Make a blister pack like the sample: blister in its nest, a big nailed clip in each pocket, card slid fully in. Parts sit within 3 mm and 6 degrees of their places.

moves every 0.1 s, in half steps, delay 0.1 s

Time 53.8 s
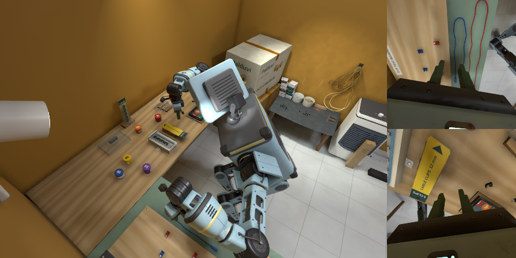C546 R481736516508600500494500600034e521690578 L489721340500600500577500564034e550698307

R540500613501564504500
R542502614501564504500
R542500614501562504500
R540500616503560503500
R542500614503558503500
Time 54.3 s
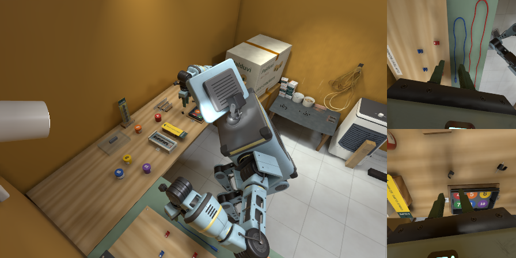C546 R494736549503600497555501583034e549703593 L489721340500600500577500564034e551698307

R540502616503554503500
R540504616504550501500
R539512609504544501500e578526504 Le501500501
R532532590504536501500e572516501
R522546566504526501500e557508500
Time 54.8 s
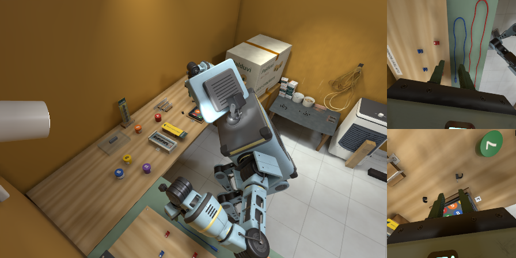C546 R503740575500600499583501556034e572712596 L489721340500600500577501564034e551698307

R510544535503514500500e535504498
R504532513
R500516503
hold
R499500499
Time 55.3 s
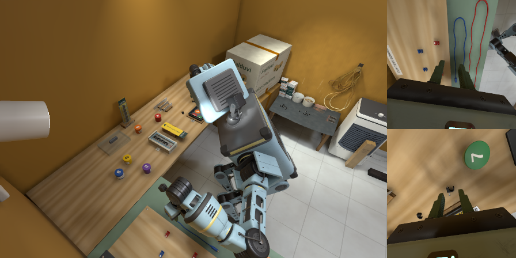C546 R505747579500600500586500551034e577713595 L489721340500600500577501564034e551698307

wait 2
R499518496
R497536494
R499536496
R499528499
R499524499
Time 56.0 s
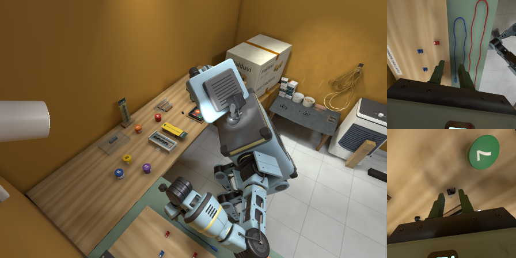C546 R504753578500600500586500551034e578713595 L489721340500600500577500564034e551698307

R500522500
R500512500
R500504500
hold
hold
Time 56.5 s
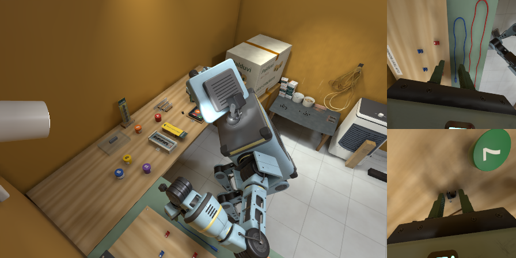C546 R504757578500600500586500551034e579713595 L489721340500600500577501564034e551698307

R500500500500500500485
hold
hold
hold
R500494500
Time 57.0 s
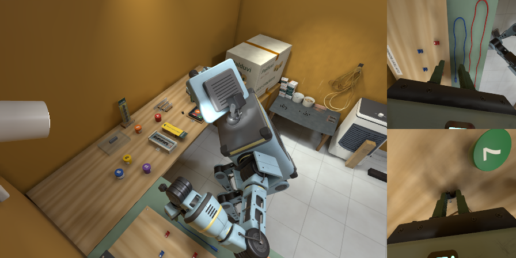C546 R504757578500600500586500551022e579713595 L489721340500600500577501564034e551698307

R500472500500498500496
R499444496501492501500
R494420477500480500500
R488410455500468500500
R477432424500458500500
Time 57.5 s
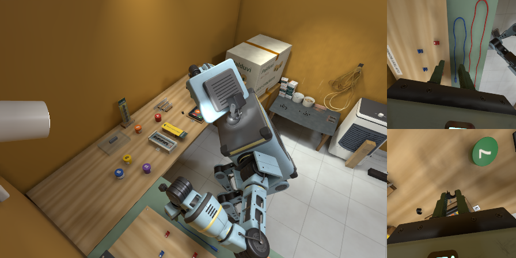C546 R503741574499600500578500563022e573711596 L489721340500600499577501564034e551698307

R467462397500452500500
R463486381500446500500
R463498379500442500500
R464502377499440499500e395472478 Le501500501
R463500379499440499500
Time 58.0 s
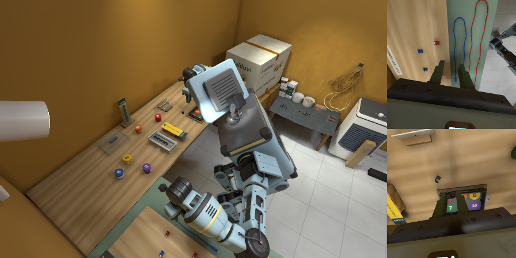C546 R492736540500600501533499595022e547705593 L489721340500600499577501564034e551698307

R463498379499438501500
R464500377499436501500
R464500380500436500500
R463500379500436500500e395478427
R463500379499438501500e405476420
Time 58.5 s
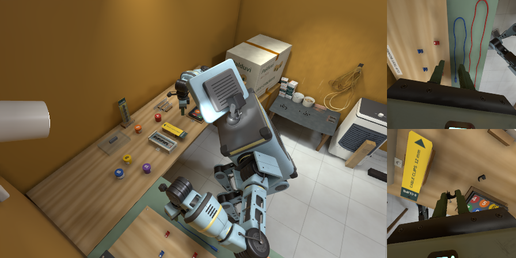C546 R482736508500600501474499596022e517698577 L489721340500600499577501564034e551697307

R464500380499440501500
R463500381499442501500
R461500380499446501500
R463502379500450500500
R464504383500454500500e443492390
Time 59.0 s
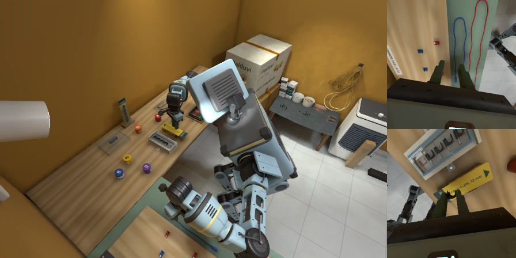C546 R473736479500600501433500574022e495695551 L489721340500600499577501564034e551698307

R468520396499460501500e460498404
R473534417499470501500e471512424
R481540451499484501500
R491536480
R497522497
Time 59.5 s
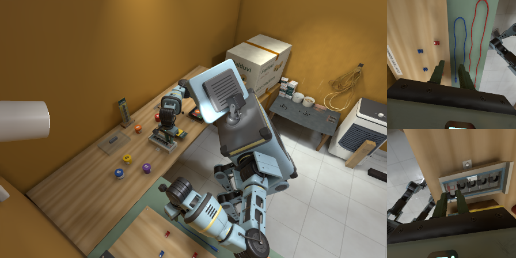C546 R467745460500600500418500557022e488698533 L489721340500600499577501564034e550698307

hold
hold
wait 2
R500502500
R500508500
R501512499
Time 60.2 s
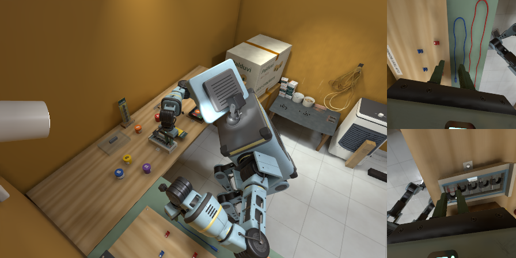C546 R467745460500600500418500557022e488699534 L489721340500600500577501564034e551698307

R500512500
R500510500
R501512501
R501512501
R500510500
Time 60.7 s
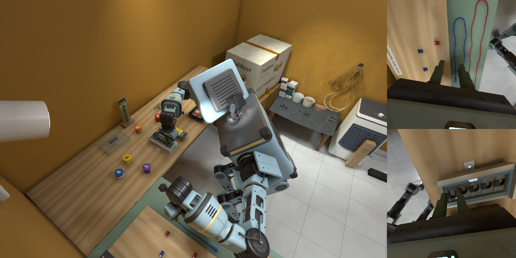C546 R467748460500600500418500557022e488701534 L489721340500600500577500564034e551698307

hold
hold
hold
R500500500500500500540
R500500500500500500540
R500500500500500500540
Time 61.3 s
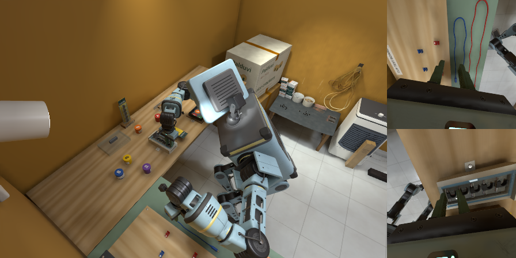C546 R467749460500600500418500557046e488701534 L489721340500600500577500564034e551698307

R500500500500500500533
hold
hold
R501488501500492500500
R503468503500478500500
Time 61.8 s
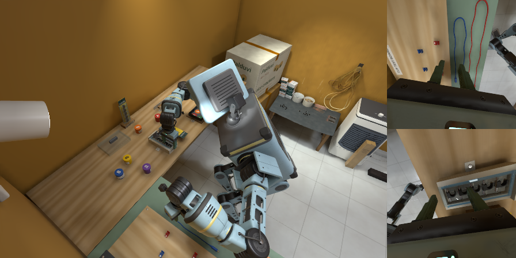C546 R467748460500600500417500555072e488701534 L489721340500600500577500564034e551698307

R509452508500460500500
R517448517500442500500
R526456525500430500500
R531466531501424501500
R536480535501422501500
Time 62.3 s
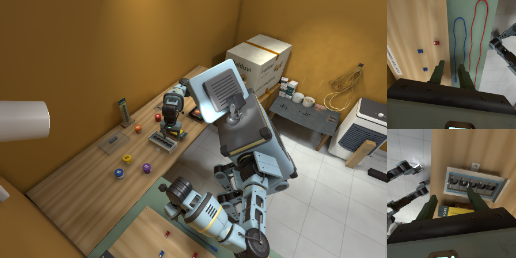C546 R472737465499600500400499504072e490697539 L489721340500600500577500564034e551698307

R540490537500422500500e514500540
R540496539500422500500
R540500539500422500500e520496545
R541504541501426499500e523488545
R541508541500432500500e524496544
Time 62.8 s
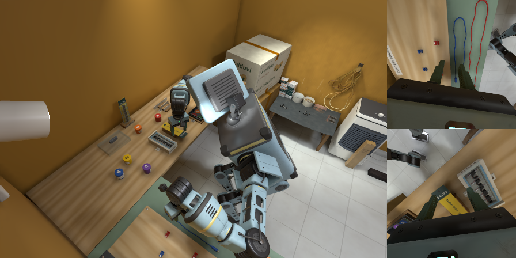C546 R483735475499600500422500437072e495696550 L489721340500600500577500564034e551697307

R536512532500446500500
R524518524500466500500
R513516513501484499500
hold
R500502500
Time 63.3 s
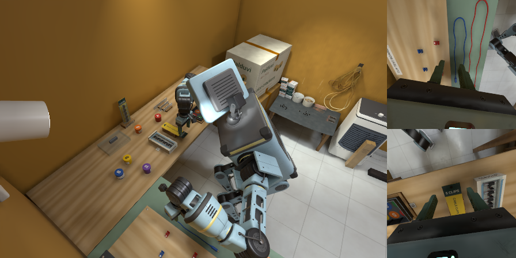C546 R489739481500600500443500418072e498699556 L489721340500600500577500564034e551697307

R500500500
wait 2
R500522500
R499544501
R499546501
R500534500
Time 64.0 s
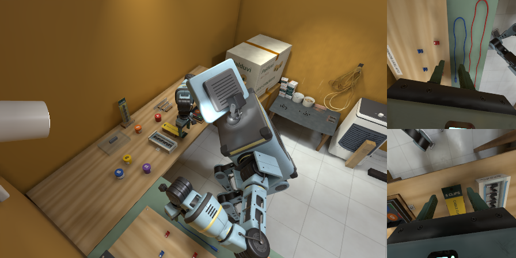C546 R489745481500600500443500418072e497703557 L489721340500600500577500564034e551697307

R499528499
R500524500
R500514500
R500504500
R500500500
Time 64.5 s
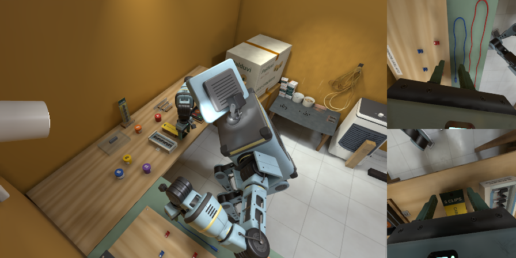C546 R489751481500600500443500418072e497705557 L489721340500600500577501564034e551697307

hold
R500500500499500501480
hold
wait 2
R500498500500500500497
R500484500
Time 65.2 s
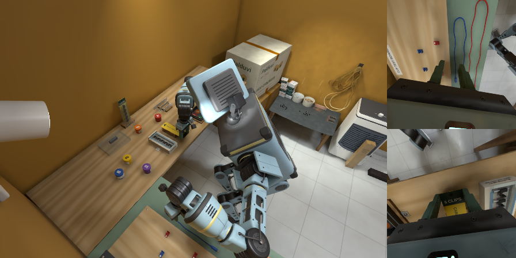C546 R489751481500600500443499418054e498705557 L489721340500600500577500564034e551697307

R500470500
R501466496
R504468490
R510478476e489478475
R517490460
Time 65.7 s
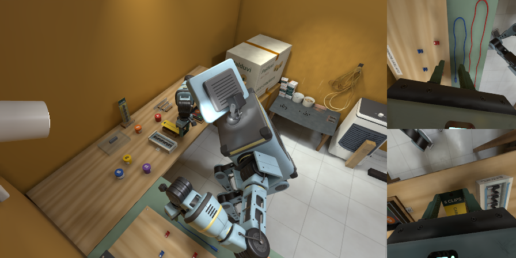C546 R490743479499600499443499418054e496701554 L489721340500600500577501564034e551697307

R525498438
R532500419500500497500
R536500409
R538500408e471486407
R539500409e478484408
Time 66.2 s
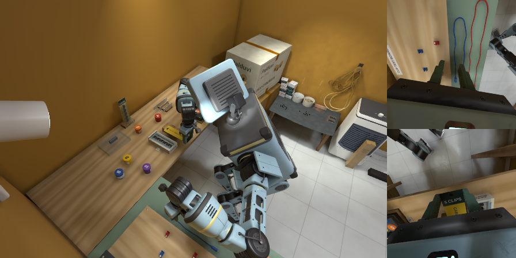C546 R497743460500600500443500418054e488698533 L489721340500600499577501564034e550698307

R538498411499498499500e485486407
R533498415
R531504423
R525510440
R517516457
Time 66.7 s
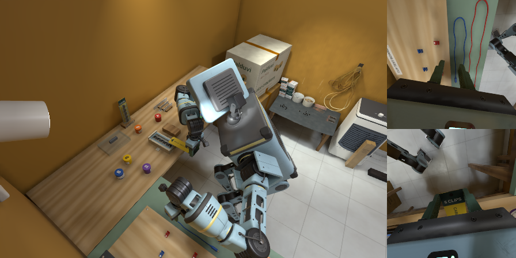C546 R507743436501600500444500417054e485696510 L489721340500600500577500564034e551697307

R510524476
R504526490
R500518497
hold
hold
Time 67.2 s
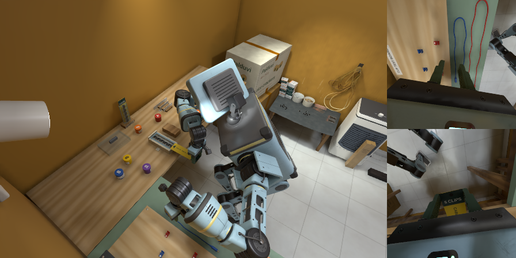C546 R508748433501600500444500417054e485698507 L489721340500600500577500564034e551697307

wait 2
R500502500
R500506500497502500500
R499510501
R497510503
R493508504500502500500
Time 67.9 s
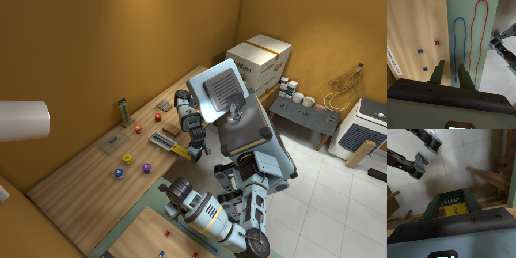C546 R508749433501600498443499418054e485699508 L489721340500600500577501564034e551697307

R492504506
R490502507
R490500507
R490500507
R492500506
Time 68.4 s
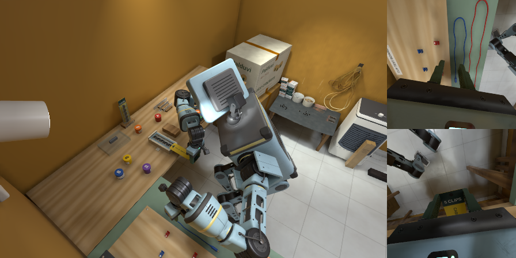C546 R505750435501600498442499418054e485700510 L489721340500600500577500564034e551697307

R492500506
R490500507
R489500506
R492500506
R494500503
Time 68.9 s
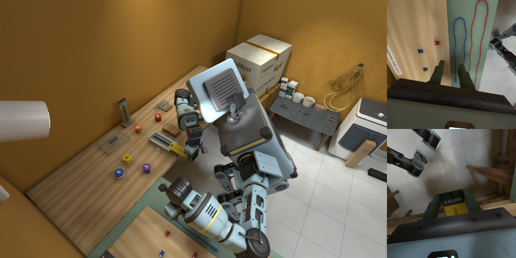C546 R503750436501600498442499418054e485700513 L489721340500600500577500564034e551697307

hold
hold
hold
R486500511
R470500521
R462500527
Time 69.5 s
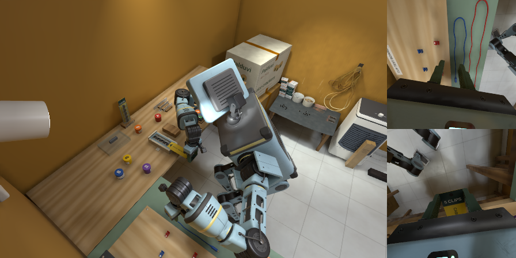C546 R500750438501600498442499418054e485701516 L489721340500600500577500564034e551697307

R461500526499500501500
R461500526
R461500526e503498531
R462500527e503500528
R462500527e504498530
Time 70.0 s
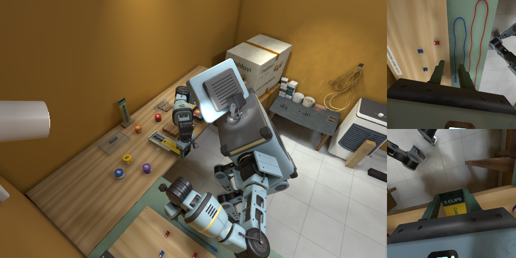C546 R490750445500600497442498418054e485701524 L489721340500600500577500564034e551698307

R459500527
R461500526
R468502521500498500500
R475500517
R482500513
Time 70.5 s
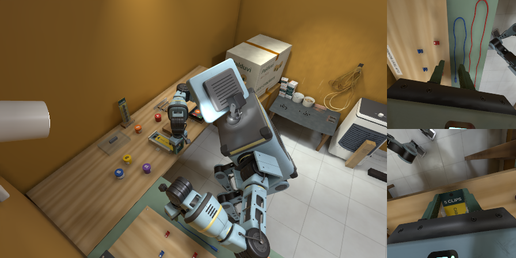C546 R480750452501600497443498418054e487702530 L489721340500600500577500564034e551697307

R489500509
R490500507
R489500506
R487500507
R490500507
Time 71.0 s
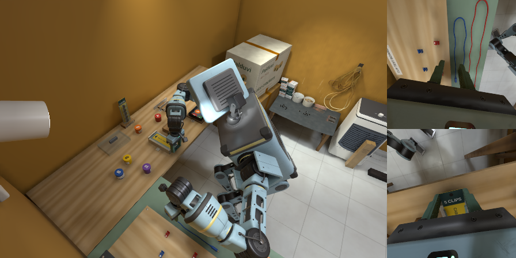C546 R477750454501600497443498418054e487702532 L489721340500600500577500564034e551697307

hold
hold
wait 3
R500500500500500500500
hold
hold
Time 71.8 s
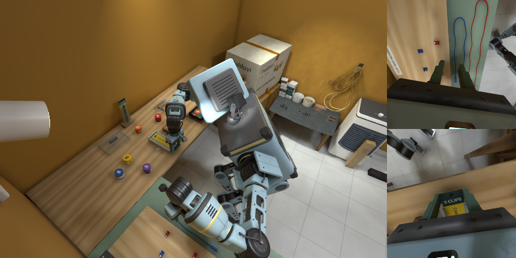C546 R477750454501600497443498418054e487702532 L489721340500600500577500564034e551697307

hold
R500500500
hold
hold
hold
R500500500500500500519
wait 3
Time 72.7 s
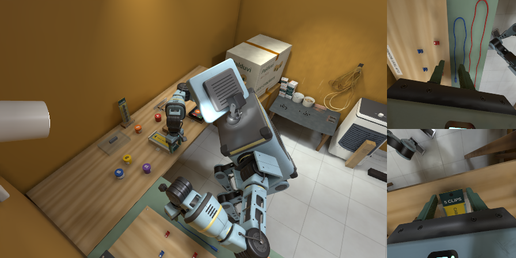C546 R477750454501600497443498418073e487702532 L489721340500600500577500564034e551697307

R500494500
R499472501
R500446500501502501500
R507420496
R517404489500500500500
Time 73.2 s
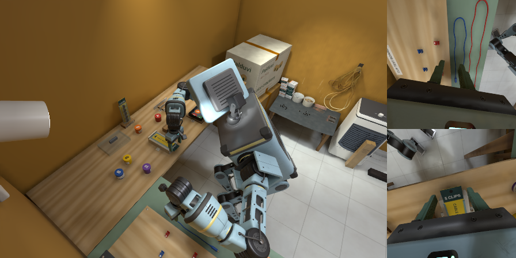C546 R477742454501600497442498418073e487697531 L489721340500600500577500564034e551697307

R523406486
R524420484
R518442487
R511464491
R506484497
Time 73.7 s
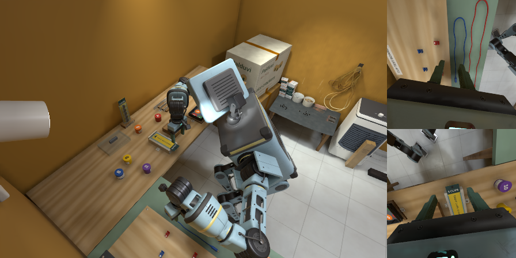C546 R482721451500600497443498418073e489687526 L489721340500600500577500564034e551697307

hold
hold
hold
hold
hold
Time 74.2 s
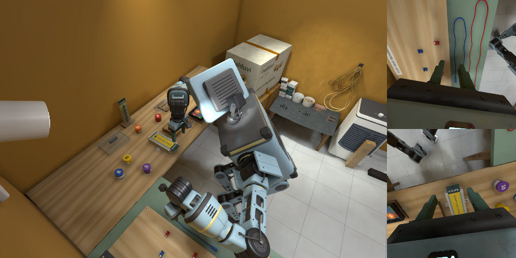C546 R482720451501600497443498418073e489687526 L489721340500600500577500564034e551697307

hold
hold
hold
hold
hold
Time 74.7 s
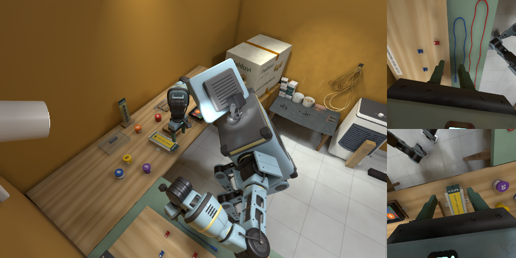C546 R482720451501600497443498418073e489687526 L489721340500600500577500564034e551697307

done
